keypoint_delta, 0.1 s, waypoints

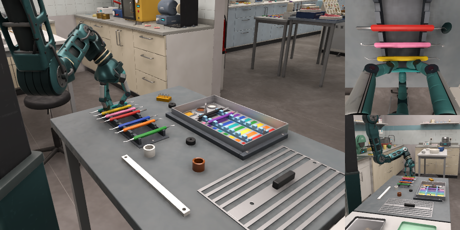R -208 374 900, 0 100 0, -99 0 -11, 22, tips 0 -20 152, 17 10 153, -17 10 153. Base. Camera 402, -1 42 91, 100 2 0

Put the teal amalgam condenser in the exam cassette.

R499500499491499501512500503t500505500i495497500m505497500 B500500500
